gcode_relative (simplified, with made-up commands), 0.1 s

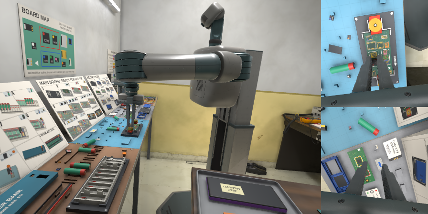R 516 -353 96, 1 0 -100, 74 -67 0, 34. L 475 -46 39, 0 0 -100, -97 25 0, 13. Base. Camera 533 894 352, -22 -95 -21, -97 21 7

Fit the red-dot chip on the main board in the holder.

T2 G91 G1 X0.0 Y0.0 Z0.0 A0.0 B0.0 C0.0 S0.5
